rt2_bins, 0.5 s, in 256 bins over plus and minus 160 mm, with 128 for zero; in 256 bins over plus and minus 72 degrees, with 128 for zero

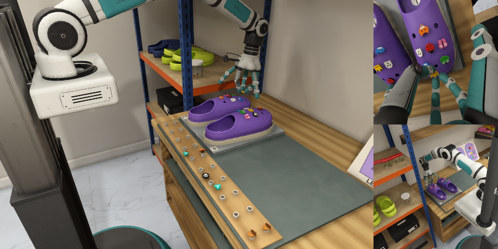R 702 75 127, -22 -2 -98, 94 25 -21, 16, tips 0 -15 146, 100 -33 139, 9 13 147, -10 14 146, -102 -33 138. Base. Camera 84 -767 541, 34 80 -49, 91 -41 -5

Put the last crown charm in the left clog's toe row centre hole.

0 123 133 113 124 130 129 254 128 128 128 128 128 128 128 128 128 128 128 128 128 128 128 128 128 128
